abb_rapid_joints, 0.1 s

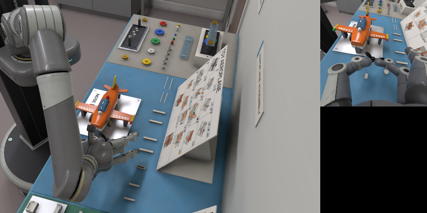R joints 13 54 -15 80 -5 127 -120, 544 -44 71, -42 73 -54, 84 54 9, 6, tips 0 -17 159, 30 94 176, 0 12 160, -30 98 176. Torso joints 654. Base. Camera 1006 -385 887, -40 53 -75, 75 66 7
MoveAbsJ [12.8,53.9,-14.9,79.9,-5.2,126.6,-120.2], vmax, fine, tool0;
g_MoveTo 5.7;
Set_thumb [0.0,-17.0,158.8];
Set_index [30.3,93.9,175.9];
Set_middle [0.0,12.0,160.3];
Set_ring [-30.3,97.6,175.5];
Set_torso [653.6];
Set_base [0.0,0.0,0.0];

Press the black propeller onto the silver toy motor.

MoveAbsJ [19.1,59.5,-8.4,76.1,-14.9,139.6,-123.8], vmax, fine, tool0;
g_MoveTo 0.0;
Set_thumb [0.0,-4.1,150.6];
Set_index [30.3,94.1,175.8];
Set_middle [0.0,-6.9,148.3];
Set_ring [-30.3,97.6,175.6];
Set_base [0.0,0.1,0.0];
